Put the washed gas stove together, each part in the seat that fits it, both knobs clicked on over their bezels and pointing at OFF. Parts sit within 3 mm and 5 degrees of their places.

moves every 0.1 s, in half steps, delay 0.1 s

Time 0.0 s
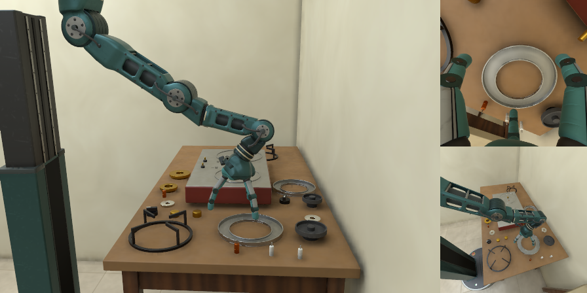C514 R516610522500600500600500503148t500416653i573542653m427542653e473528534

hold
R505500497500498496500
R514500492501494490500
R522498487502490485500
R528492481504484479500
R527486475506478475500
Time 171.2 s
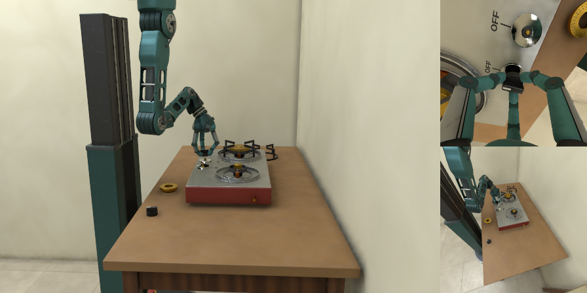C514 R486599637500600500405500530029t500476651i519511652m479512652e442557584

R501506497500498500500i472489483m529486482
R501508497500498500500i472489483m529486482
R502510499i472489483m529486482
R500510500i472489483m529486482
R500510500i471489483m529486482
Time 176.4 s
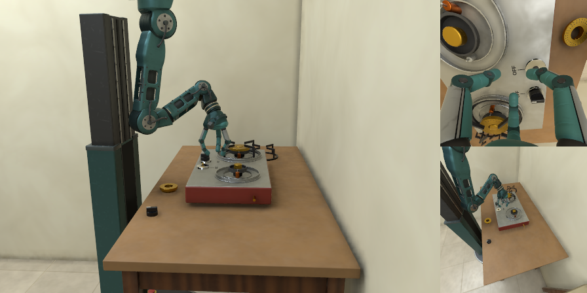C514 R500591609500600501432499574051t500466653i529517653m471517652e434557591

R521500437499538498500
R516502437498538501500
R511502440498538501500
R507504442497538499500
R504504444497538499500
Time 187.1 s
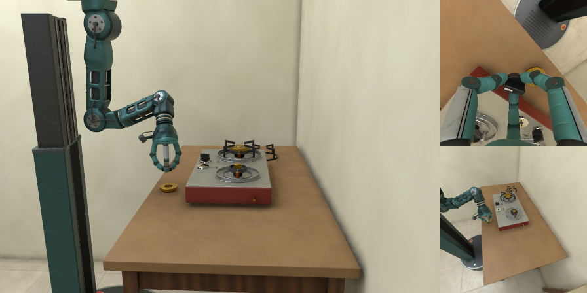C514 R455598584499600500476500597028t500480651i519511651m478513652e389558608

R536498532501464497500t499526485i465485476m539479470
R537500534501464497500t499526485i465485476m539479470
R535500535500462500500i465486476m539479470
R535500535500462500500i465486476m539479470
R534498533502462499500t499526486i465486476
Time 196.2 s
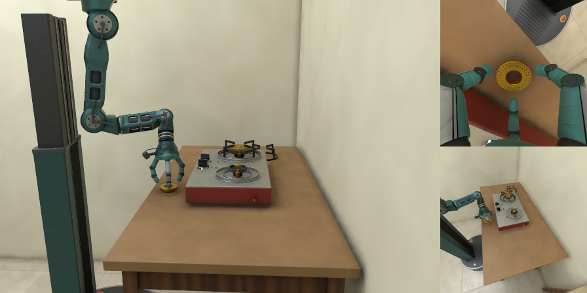C514 R451619603500600500486500599081t500451652i542524653m457525653e385557603

R501532502
R500522500t500505500i496497500m504497500
R500508500500500500500t500505500i496497500m504497500
Rt500505500i496497500m504497500
Rt500505500i496497500m505497500
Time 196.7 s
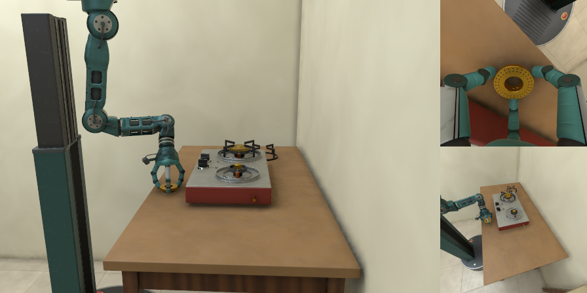C514 R451624603500600500487500599067t500459652i536521653m463521653e386557604

Rt500499500i499499500m500500499
Rt500505499i493496498m507496498
Rt500511497i486492496m514492496
Rt500516496i481489494m520489494
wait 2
R500478500
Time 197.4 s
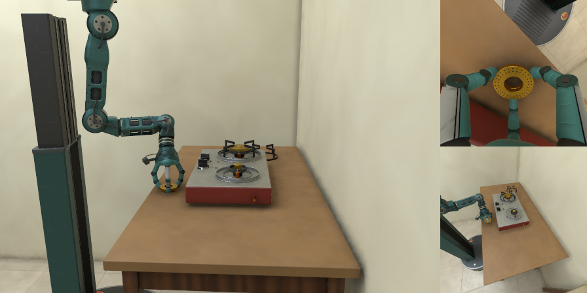C514 R451624603500600500487500599064t500460652i534520652m465520652e386557604

R503454501
R513432499
R527422495500498500500
R550420491501494502500
R571428486499492503500
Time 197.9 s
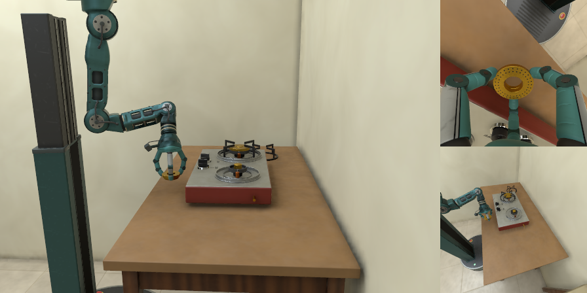C514 R459605602500600501484499599064t500460652i534520652m465520652e391558605

R586438484498490501500
R592446483500490500500
R594454482500490500500
R596458482500490500500
R598464481499488498500
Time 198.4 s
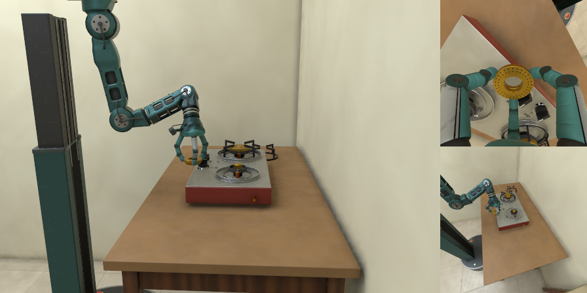C514 R484592597499600500475499597064t500460652i534520652m465520652e416557609

R601470482499488498500
R603478481499488498500
R603484481499488498500
R596496482500490500500
R586508484502490499500
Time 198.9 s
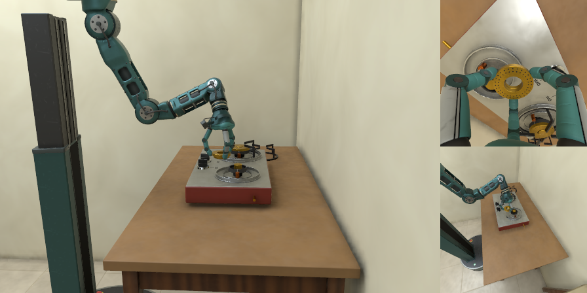C514 R508588593498600500465500594064t500460652i534520652m465520652e440548608

R561520489501492497500
R535526493
R513520499m518488494
Rm518488494
Rm518488494
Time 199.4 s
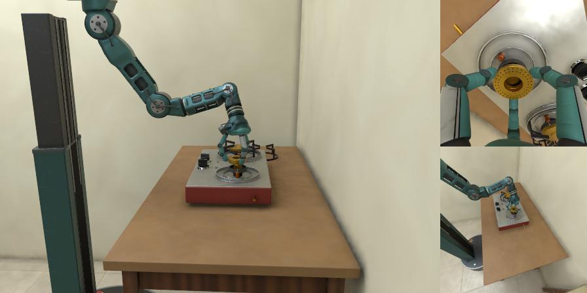C514 R518592591499600500462500593064t500460652i534520652m465520652e446545607

Rm518488494
R500500500m518488495
R504502500m517488495
R506506499m517488494
R504508500m517488494
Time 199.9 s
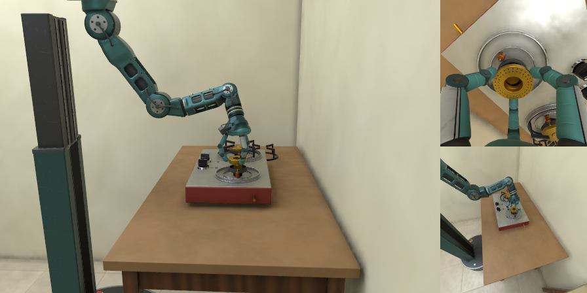C514 R518594591500600500462500593064t500460652i534520652m465520652e446544607

R500510500m517488494
R500510500m517488495
R498510501m517488495
R500510500m517488495
R500510500m517488495
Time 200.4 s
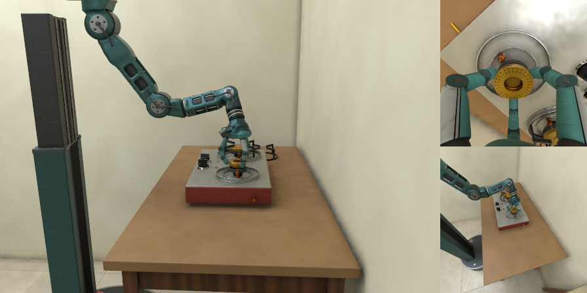C514 R518596591500600500462500593064t500460652i534520652m465520652e446544607

R500510500m517488494
R499510498m517488494
R497510499m517488495
R500508500m517488495
R500506500m517488495
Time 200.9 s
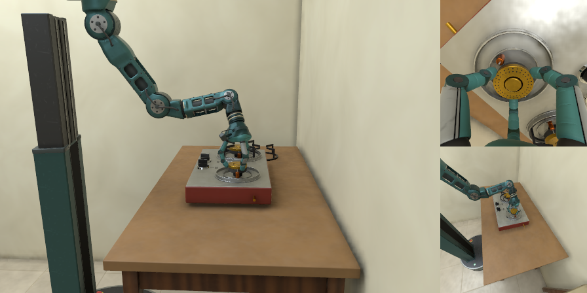C514 R518599591500600500462500593063t500460652i534520652m465520652e446545607

R500502500m517487495
Rm517487495
Rm517487495
Rt500511497i487492496m513490496
Rt500504499i496497499m504497499
R500500500t500499500i501500500m499500500
Rt500499500i501501500
Rt500498500i502501500m499501500
Rt500498500i502501500m498501500
R500498500t500495500i505503500m496502500
R500486500m496502500
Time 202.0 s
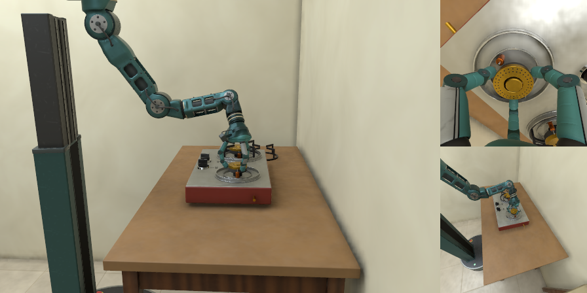C514 R518599591500600500462500593071t500456652i537522652m462522652e446545607

R500472500
R500458500m499501500
R500452500
R500456500
R501466502
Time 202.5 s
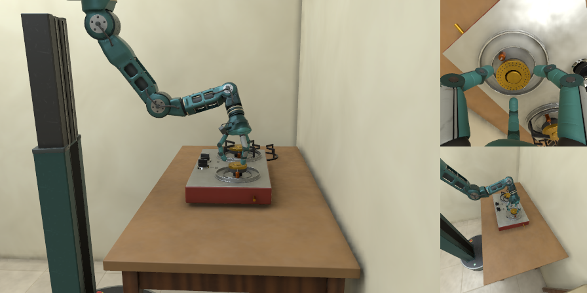C514 R518590591500600500462500593077t500453652i541523652m459524652e447544607

R501480502
hold
hold
hold
B500500502
B502500508
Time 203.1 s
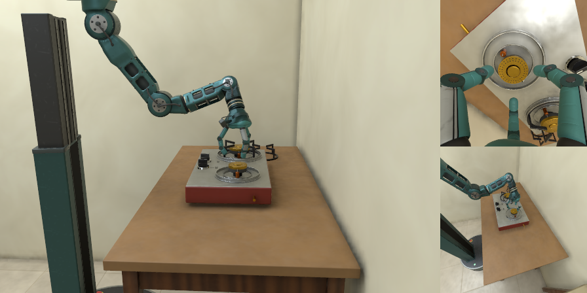C514 R518586591500600500462500592077t500453652i541523652m459524652e448544607

B504500518
B506500528
B507500537
B509500546
R499500503 B511501554
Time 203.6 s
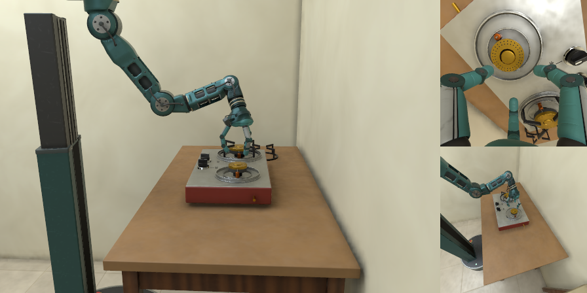C514 R522586605500600500453500589077t500453652i541523652m459524652e450544616

R499500503 B512501560
R499500503500498500500 B513501565
R501500502 B514501571
B515501576
B516501579
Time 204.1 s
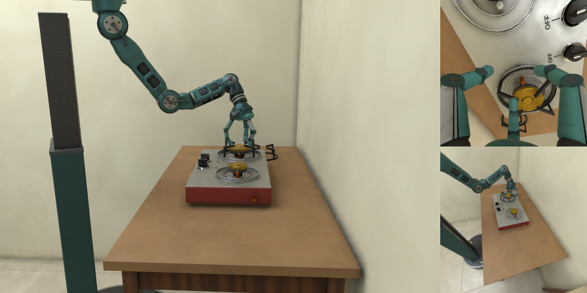C514 R525586641500600500433500574077t500453652i541523652m459524652e452544635

B516501581
B516501583
R498500501 B516502583
B516501581
B516501578
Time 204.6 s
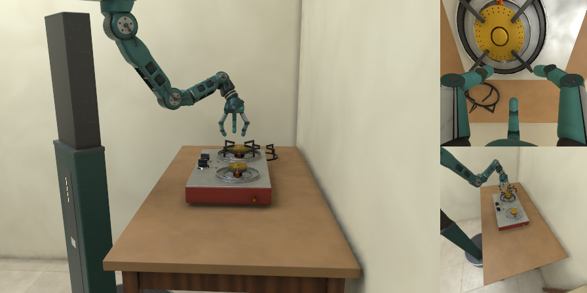C514 R516586685500600500414500550077t500453652i541523652m459524652e449544658

B515501575
B514501571
B512501565
B511501558
B510501551
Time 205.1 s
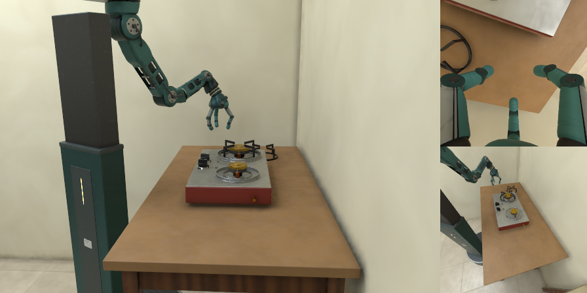C514 R497586720500600500403500526077t500453652i541523652m459524652e440544675

R501498497 B508501542
B506501533
B505501525
R501500497 B503501516
R502500496500502500500 B501501505
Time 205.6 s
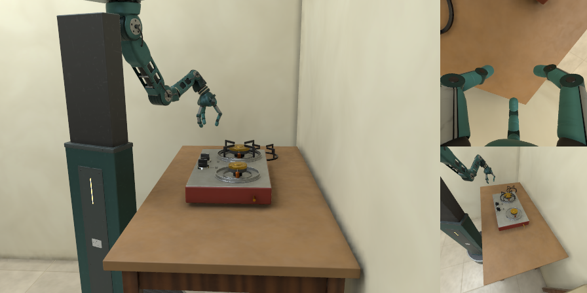C514 R485586735500600500401500513077t500453652i541523652m459524652e435544682

B504501493
B510501478
B517500461
R505504504 B524500445
R508504505 B529499434
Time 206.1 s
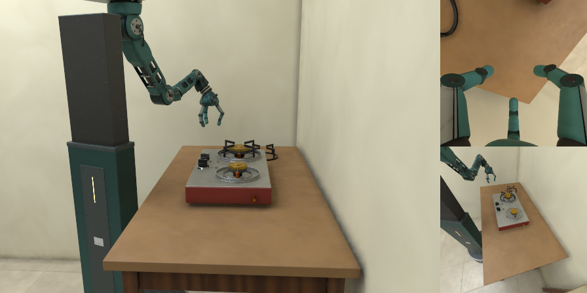C514 R494586733500600500402500520077t500453652i541523652m459524652e443544685

B533498423
B534498417
B535497417
R500500496 B534497420
B532497427
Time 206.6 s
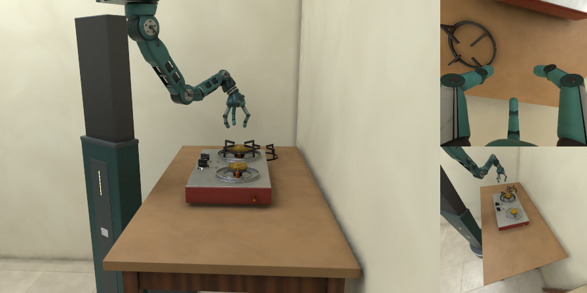C514 R533586719500600500412500547077t500453652i541523652m459524652e468543687

B528498437
R498498501 B522498449
B516499463
B509499479
R496498500
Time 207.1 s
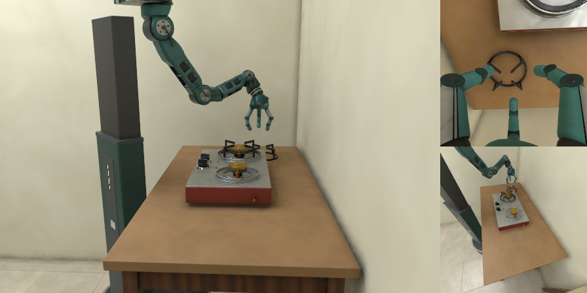C514 R552587706499600500421500561077t500453652i541523652m459524652e483544685

R494498501
hold
hold
hold
hold
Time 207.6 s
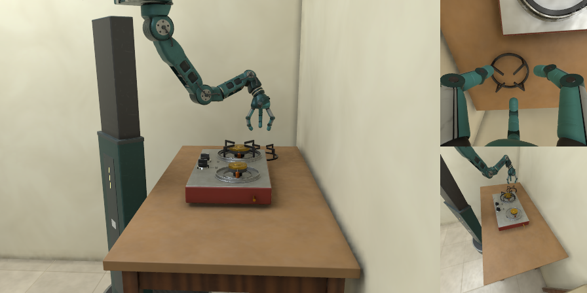C514 R552586706500600500421500561077t500453652i541523652m459524652e482544685

hold
hold
hold
R499508505500496500500t500494500i505503500m495503500
R502518511500490500500t500488500i510506500m490506500
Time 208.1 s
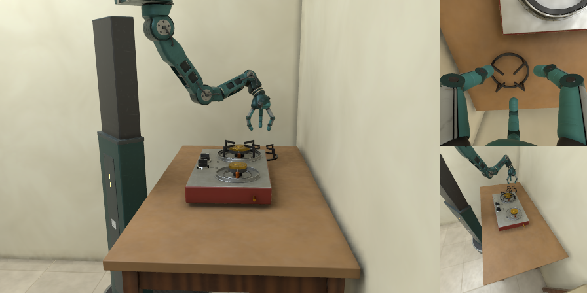C514 R552586706500600500421500561078t500453652i541524652m459524652e482544685

R503532517500486500500t500484500i514508500m486508500
R502542522500482500500t500482500i516509500m484509500
R501550525500478500500t500482500i516509500m484509500
R502554527502476499500t500481500i516509500m484509500
R502552527502478499500t500488500
